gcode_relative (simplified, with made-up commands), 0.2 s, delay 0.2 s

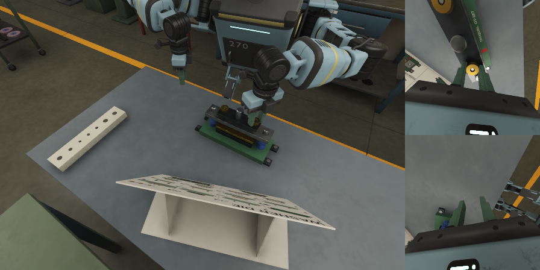R 447 -190 131, 0 0 -100, -94 -33 0, 33. L 575 143 145, 0 0 -100, -72 70 0, 26. Base. Camera 1053 163 650, -56 -25 -79, -39 92 -2

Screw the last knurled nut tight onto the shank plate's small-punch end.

T2 G91 G1 X0.0 Y0.0 Z0.0 A0.0 B0.0 C-22.6 S0.0
